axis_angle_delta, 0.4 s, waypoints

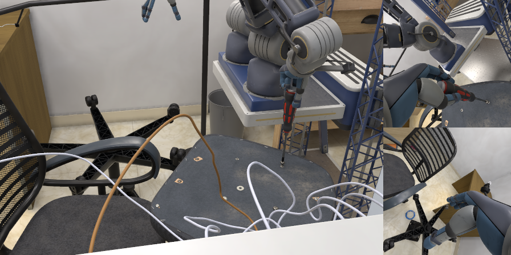R 521 8 952, 0 0 -100, 100 0 0, 81, tips 13 -10 103, 18 89 104, 3 90 105, -11 90 102. L 257 426 859, 0 -4 -100, 12 99 -4, 20, tips 14 -21 104, 20 -52 105, 5 -55 105, -8 -36 47. Camera 651 1224 1289, -16 -84 -51, -98 18 1

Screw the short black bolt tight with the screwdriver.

right position: 0.0 0.0 0.0; rotation: 0.19 -0.97 0.14 0.1
left position: 0.0 0.1 0.0; rotation: 0.00 0.01 -1.00 6.0; gripper: 0.5; thumb: 0.1 -2.2 -0.7; index: -0.1 0.4 -0.1; middle: 0.0 1.7 -0.8; ring: 0.0 0.0 0.0
